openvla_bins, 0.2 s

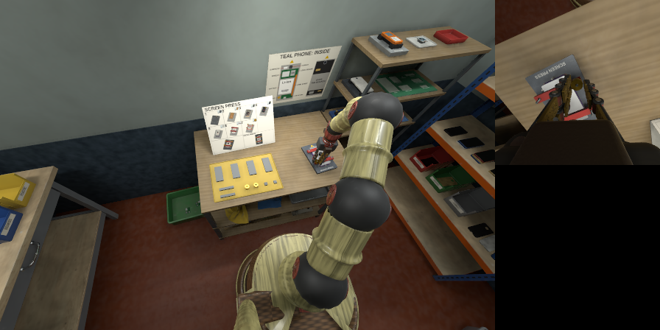R 415 -30 1086, 0 54 84, -100 -7 4, 27. Base. Camera 967, 0 -53 -84

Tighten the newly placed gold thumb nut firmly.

128 128 128 128 128 128 66 128 128 128
